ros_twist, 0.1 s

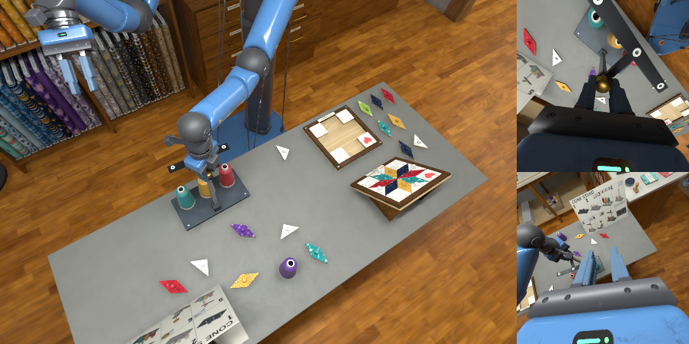R 756 -38 1462, 55 47 -69, 64 -77 -1, 28. L 709 207 1172, 0 0 -100, -100 5 0, 27. Base. Camera 1051 524 2005, -43 -19 -88, -42 91 1

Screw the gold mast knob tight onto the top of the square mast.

right_twist: {linear: {x: 0.000, y: 0.000, z: 0.000}, angular: {x: 0.00, y: 0.00, z: 0.00}}
right_gripper: {position: 0.028}
left_twist: {linear: {x: 0.000, y: 0.000, z: 0.000}, angular: {x: 0.00, y: -0.01, z: -2.08}}
left_gripper: {position: 0.000}
cmd_vel: {linear: {x: 0.000, y: 0.000}, angular: {z: 0.00}}
